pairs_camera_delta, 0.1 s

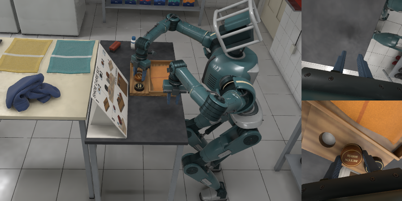R -66 -140 1807, -11 79 60, 74 48 -48, 55. L 108 5 1544, -6 74 67, 100 1 7, 30. Base. Camera 1162, 6 -74 -67

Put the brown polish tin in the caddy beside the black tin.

R: position x=+0 y=+5 z=+5 rotation rx=-0.1 ry=+0.0 rz=+0.0 grip=-3 | base forward=+0 left=+0 turn_left=+0.0
